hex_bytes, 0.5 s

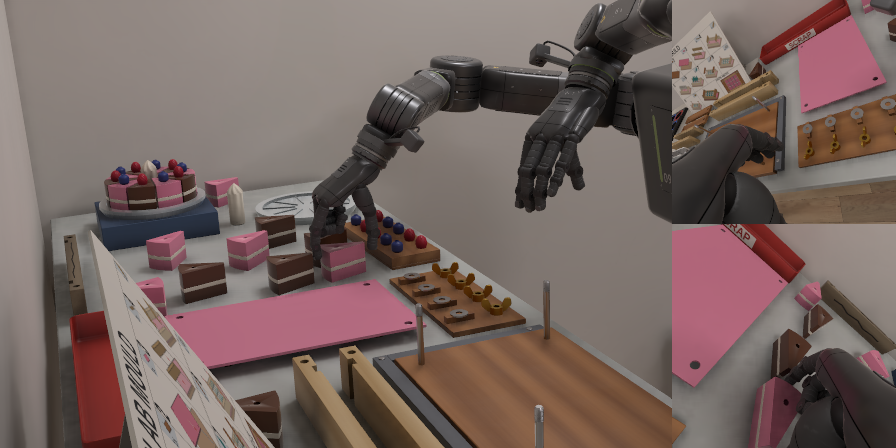R -18 431 1364, 0 100 0, -94 0 -34, 51, tips 15 2 124, 15 91 125, 6 44 75, -10 40 66, -21 39 60. L 269 323 1210, 0 100 0, 76 0 65, 96, tips 15 12 123, 21 -106 124, 4 -106 125, -13 -107 122, -28 -104 102. Base. Camera 1337, -2 28 96, 100 7 0

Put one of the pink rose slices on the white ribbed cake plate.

80780280D800800800B208008788008007708007F68007F28028067F2800800800800800800800800800000800800800800800800800800800800800800800800800800800800
